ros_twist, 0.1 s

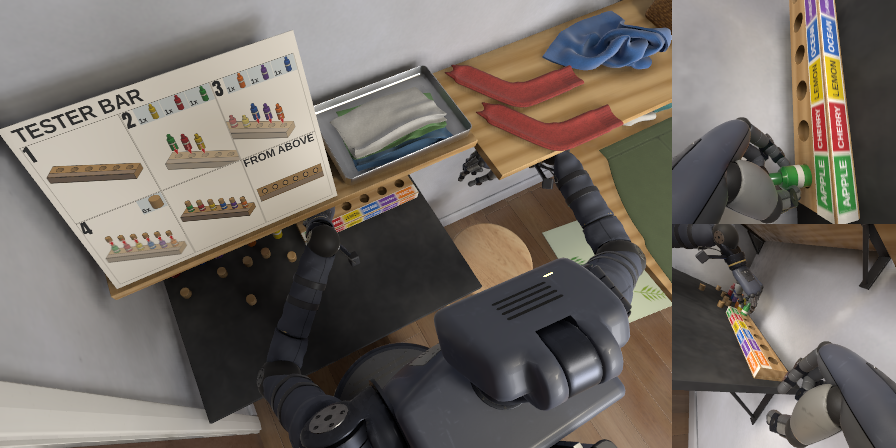R 469 -386 73, 16 50 -85, 52 69 50, 10, tips 15 29 124, 15 65 125, 6 43 74, -10 40 66, -21 39 60. L 580 43 57, 47 32 -82, -59 81 -2, 10, tips 15 -30 124, 15 -65 125, 7 -45 63, -10 -42 56, -22 -42 51. Base. Camera 98 219 1085, 38 -20 -90, -47 -88 0

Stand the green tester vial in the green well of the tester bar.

right_twist: {linear: {x: 0.000, y: 0.000, z: 0.000}, angular: {x: 0.00, y: 0.00, z: 0.00}}
right_gripper: {position: 0.010}
right_thumb: {thumb_x: 0.000, thumb_y: 0.000, thumb_z: 0.000}
right_index: {index_x: 0.000, index_y: 0.000, index_z: 0.000}
right_middle: {middle_x: 0.000, middle_y: 0.000, middle_z: 0.000}
right_ring: {ring_x: 0.000, ring_y: 0.000, ring_z: 0.000}
right_little: {little_x: 0.000, little_y: 0.000, little_z: 0.000}
left_twist: {linear: {x: 0.000, y: 0.000, z: 0.000}, angular: {x: 0.00, y: 0.00, z: 0.00}}
left_gripper: {position: 0.000}
left_thumb: {thumb_x: 0.000, thumb_y: 0.000, thumb_z: 0.000}
left_index: {index_x: 0.000, index_y: 0.000, index_z: 0.000}
left_middle: {middle_x: 0.000, middle_y: 0.000, middle_z: 0.000}
left_ring: {ring_x: 0.000, ring_y: 0.000, ring_z: 0.000}
left_little: {little_x: 0.000, little_y: 0.000, little_z: 0.000}
cmd_vel: {linear: {x: 0.000, y: 0.000}, angular: {z: 0.00}}
